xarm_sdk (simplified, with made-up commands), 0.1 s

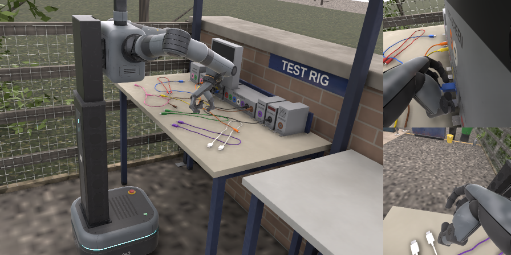R 281 -439 991, 4 -47 -88, -97 18 -14, 18, tips 17 22 108, 26 70 109, 6 44 75, -13 40 67. L 677 64 877, 49 7 -87, 23 -97 6, 10, tips 17 -28 107, 26 -65 108, 6 -44 75, -13 -41 69. Base. Camera -473 -1673 1568, 45 79 -41, 88 -47 7
right.set_servo_cartesian([280.6, -438.9, 991.1, -171.1, -26.7, -104.8])
right.set_gripper_position(163)
right.move_thumb(17.1, 21.9, 107.5)
right.move_index(26.1, 70.2, 108.6)
right.move_middle(5.6, 43.5, 75.3)
right.move_ring(-13.1, 40.0, 66.7)
left.set_servo_cartesian([676.6, 64.2, 877.2, 176.1, -29.4, 15.5])
left.set_gripper_position(89)
left.move_thumb(17.4, -27.7, 107.1)
left.move_index(25.6, -64.5, 108.4)
left.move_middle(5.6, -44.1, 75.0)
left.move_ring(-13.1, -40.7, 69.0)
base.move(0.0, 0.0, 0.0)

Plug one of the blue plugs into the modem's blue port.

right.set_servo_cartesian([280.5, -438.8, 991.2, -171.1, -26.7, -104.8])
right.set_gripper_position(164)
right.move_thumb(17.1, 21.8, 108.3)
right.move_index(26.4, 70.2, 108.6)
right.move_middle(5.6, 43.5, 75.4)
right.move_ring(-13.0, 40.0, 66.6)
left.set_servo_cartesian([675.5, 63.5, 879.1, 176.1, -29.4, 15.4])
left.set_gripper_position(93)
left.move_thumb(17.3, -27.7, 107.0)
left.move_index(25.7, -64.4, 108.5)
left.move_middle(5.6, -44.1, 75.1)
left.move_ring(-13.2, -40.6, 68.9)
